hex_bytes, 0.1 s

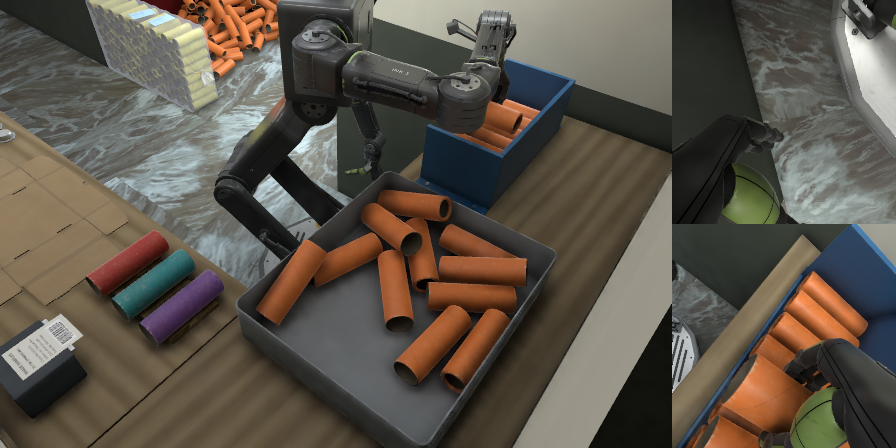R 337 729 1119, -25 91 -33, 57 42 70, 47, tips 15 14 124, 20 76 125, 4 76 125, -13 77 122, -27 77 109. L 77 1331 1546, -63 72 30, -74 -67 7, 96, tips 15 12 123, 21 -106 124, 4 -106 125, -13 -107 122, -28 -104 102. Base. Camera 1685, -1 71 70, 100 1 0

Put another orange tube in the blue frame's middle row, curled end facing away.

7EC818835800800800A9F7FE7DF8068018198068008008007FF80C801800800800800800800800800800000800800800800800800800800800800800800800800800800800800
